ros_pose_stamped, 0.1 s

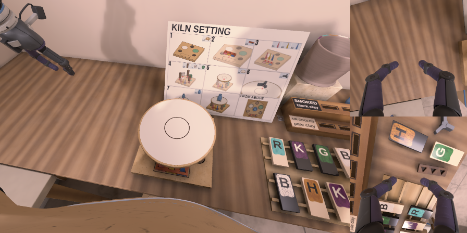R 311 -631 78, -2 -12 -99, -96 -29 6, 53, tips 0 -35 146, 0 34 146. L 401 426 188, 25 -4 -97, -18 -98 0, 45, tips 0 31 146, 0 -31 147. Base. Camera 96 13 478, 55 10 -83, 18 -98 0
right_pose: {position: {x: 0.3110, y: -0.6307, z: 0.0783}, orientation: {x: 0.802, y: -0.594, z: 0.028, w: 0.057}}
right_gripper: {position: 0.0527}
right_thumb: {thumb_x: 0.0000, thumb_y: -0.0349, thumb_z: 0.1459}
right_index: {index_x: 0.0000, index_y: 0.0344, index_z: 0.1465}
left_pose: {position: {x: 0.4014, y: 0.4260, z: 0.1884}, orientation: {x: 0.988, y: -0.088, z: 0.128, w: 0.011}}
left_gripper: {position: 0.0451}
left_thumb: {thumb_x: 0.0000, thumb_y: 0.0309, thumb_z: 0.1463}
left_index: {index_x: 0.0000, index_y: -0.0307, index_z: 0.1467}
base: {forward: 0.0000, left: 0.0000, turn_left: 0.000}

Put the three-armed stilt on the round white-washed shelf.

right_pose: {position: {x: 0.2924, y: -0.6856, z: 0.0727}, orientation: {x: 0.765, y: -0.635, z: 0.064, w: 0.089}}
right_gripper: {position: 0.0528}
right_thumb: {thumb_x: 0.0000, thumb_y: -0.0354, thumb_z: 0.1462}
right_index: {index_x: 0.0000, index_y: 0.0348, index_z: 0.1467}
left_pose: {position: {x: 0.4013, y: 0.4260, z: 0.1884}, orientation: {x: 0.988, y: -0.088, z: 0.128, w: 0.011}}
left_gripper: {position: 0.0449}
left_thumb: {thumb_x: 0.0000, thumb_y: 0.0312, thumb_z: 0.1465}
left_index: {index_x: 0.0000, index_y: -0.0307, index_z: 0.1468}
base: {forward: -0.0001, left: 0.0001, turn_left: 0.000}
